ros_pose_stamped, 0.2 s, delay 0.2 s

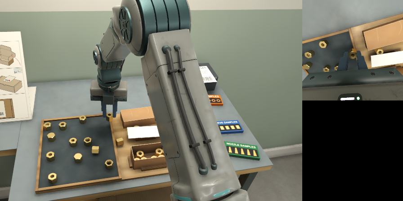R 624 85 879, 1 0 -100, -19 -98 0, 21. Base. Camera -36 171 1509, 72 -25 -65, -25 -96 9
pose: {position: {x: 0.6240, y: 0.0850, z: 0.8789}, orientation: {x: 0.996, y: -0.094, z: 0.004, w: 0.000}}
gripper: {position: 0.0212}
base: {forward: 0.0000, left: 0.0000, turn_left: 0.000}

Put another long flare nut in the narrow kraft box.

pose: {position: {x: 0.5431, y: 0.0320, z: 0.8871}, orientation: {x: 0.999, y: -0.050, z: 0.001, w: 0.002}}
gripper: {position: 0.0125}
base: {forward: 0.0001, left: 0.0000, turn_left: 0.000}
